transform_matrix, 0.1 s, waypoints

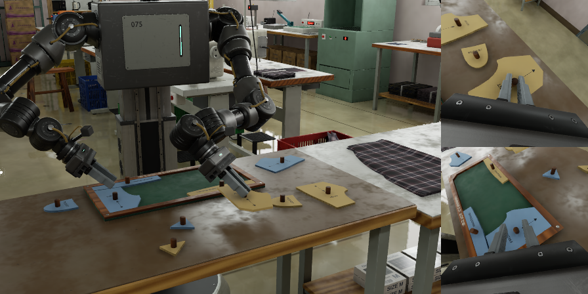R 426 -219 67, 21 72 -66, 96 -28 0, 32. L 637 86 72, 50 56 -67, 75 -67 0, 13. Camera 1723 -382 563, -89 33 -30, 35 94 -1
right matrix: 0.182 0.960 0.211 0.426 0.631 -0.278 0.724 -0.219 0.754 0.001 -0.657 0.067; gripper: 0.032
left matrix: 0.444 0.747 0.495 0.637 0.499 -0.665 0.556 0.086 0.744 0.000 -0.668 0.072; gripper: 0.013

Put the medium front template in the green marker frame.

right matrix: 0.316 0.877 0.362 0.420 0.578 -0.480 0.660 -0.241 0.753 0.001 -0.658 0.068
left matrix: 0.546 0.578 0.606 0.625 0.384 -0.816 0.432 0.088 0.744 -0.003 -0.668 0.080; gripper: 0.000
